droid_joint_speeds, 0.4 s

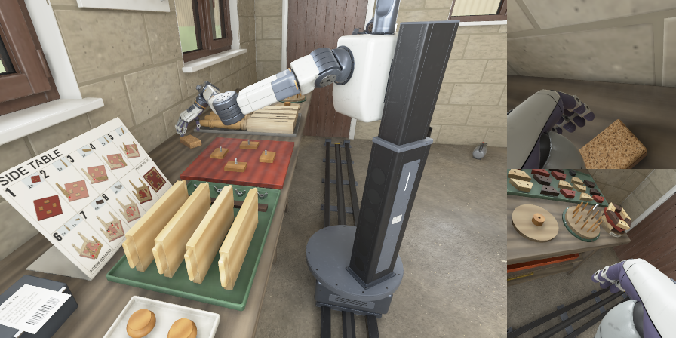R joints 58 60 -28 112 -117 97 -147, 540 -338 1063, 0 0 -100, 100 0 0, 96, tips 15 -12 123, 21 106 124, 4 106 125, -13 107 122, -28 104 102. L joints 42 60 -39 77 29 -84 105, 583 602 836, 26 0 -96, 4 -100 1, 73, tips 15 -4 125, 21 -92 126, 4 -93 125, -12 -92 122, -27 -90 109. Torso joints 647. Base. Camera -704 811 1284, 81 -34 -47, -41 -91 -3

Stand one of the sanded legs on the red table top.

[0.00, 0.00, 0.00, 0.00, 0.00, 0.00, 0.00, 0.00, 0.000, 0.000, 0.000, 0.000, 0.000, 0.000, 0.000, 0.000, 0.000, 0.000, 0.000, 0.000, 0.000, 0.000, 0.000, -0.05, 0.19, -0.03, 0.21, 0.31, 0.38, -0.44, 0.23, 0.000, 0.012, 0.000, 0.000, -0.003, 0.000, 0.000, 0.000, 0.000, 0.000, 0.000, 0.000, 0.000, 0.000, 0.000, 0.001, 0.000, 0.000, 0.000]
